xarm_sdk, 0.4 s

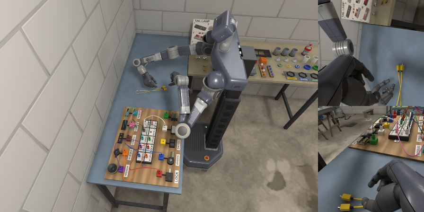R 464 -110 71, -66 -10 -74, -14 99 -1, 13, tips 15 28 124, 15 67 125, 7 44 74, -10 40 66, -22 39 59. L 332 22 243, 58 -22 -79, 35 94 0, 13, tips 15 -27 125, 15 -67 126, 6 -43 74, -10 -40 66, -21 -39 60. Base. Camera 298 1051 1289, 7 -61 -79, -99 -12 0
right.set_servo_cartesian([464.1, -109.6, 71.4, -179.6, -41.9, -172.4])
right.set_gripper_position(111)
right.move_thumb(15.1, 27.5, 124.4)
right.move_index(15.0, 66.6, 125.3)
right.move_middle(6.7, 43.5, 74.4)
right.move_ring(-10.1, 39.8, 65.8)
right.move_little(-21.6, 39.1, 59.5)
left.set_servo_cartesian([332.0, 21.9, 243.3, -179.7, 38.2, 159.9])
left.set_gripper_position(112)
left.move_thumb(14.8, -27.4, 124.5)
left.move_index(15.3, -66.9, 125.7)
left.move_middle(6.2, -43.4, 74.0)
left.move_ring(-10.0, -40.2, 65.9)
left.move_little(-21.1, -39.2, 59.6)
base.move(0.0, 0.0, 0.0)

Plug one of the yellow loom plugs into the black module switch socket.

right.set_servo_cartesian([439.0, -112.4, 57.8, -180.2, -42.0, -170.5])
right.set_gripper_position(110)
right.move_thumb(14.9, 26.7, 124.3)
right.move_index(15.0, 66.4, 125.3)
right.move_middle(6.6, 43.6, 74.6)
right.move_ring(-10.1, 39.7, 65.7)
right.move_little(-20.9, 39.3, 58.9)
left.set_servo_cartesian([332.7, 22.1, 243.1, -179.7, 38.2, 159.9])
left.set_gripper_position(115)
left.move_thumb(14.8, -27.5, 124.5)
left.move_index(15.2, -66.5, 125.7)
left.move_middle(6.1, -43.5, 74.2)
left.move_ring(-10.2, -40.3, 65.3)
left.move_little(-21.6, -39.3, 59.2)
base.move(0.0, 0.1, 0.0)
